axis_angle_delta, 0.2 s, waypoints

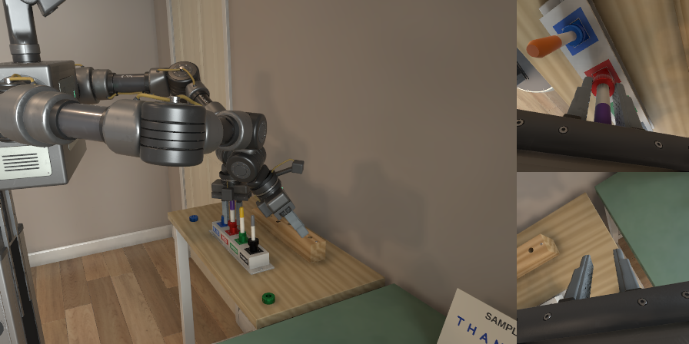R 641 -318 175, 58 -6 -81, -10 -99 0, 29. L 540 0 80, 0 0 -100, 86 -50 0, 29. Base. Camera 326 -1184 582, 23 93 -28, 97 -25 -2

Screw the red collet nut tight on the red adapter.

right position: 0.1 0.0 0.0
left position: 0.0 0.1 -0.1; rotation: 0.00 0.00 -1.00 29.0; gripper: 2.6
base: 0.0 0.0 0.0
